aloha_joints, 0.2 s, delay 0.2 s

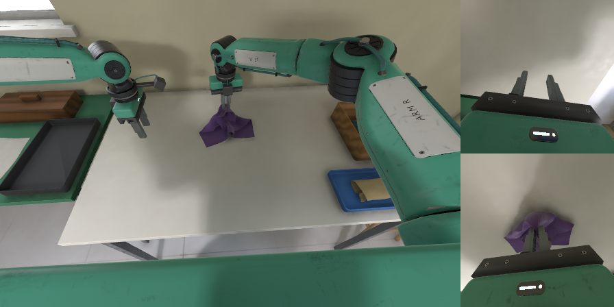R joints 94 6 -109 55 -75 77 38, 732 -16 82, -1 0 -100, 16 -99 -1, 7. L joints 115 46 -122 108 103 -72 -34, 561 243 145, 1 -1 -100, -100 -1 -1, 41. Torso joints 570. Head -3 53. Camera 130 -2 572, 60 -3 -80, -5 -100 0
[2.011, 0.795, -2.134, 1.888, 1.791, -1.250, -0.586, 0.37, 1.642, 0.100, -1.904, 0.966, -1.315, 1.346, 0.660, 0.07, 0.570, -0.050, 0.923]

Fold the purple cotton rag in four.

[2.011, 0.795, -2.134, 1.888, 1.791, -1.250, -0.586, 0.37, 1.617, 0.076, -1.908, 0.907, -1.323, 1.335, 0.630, 0.18, 0.570, -0.049, 0.923]
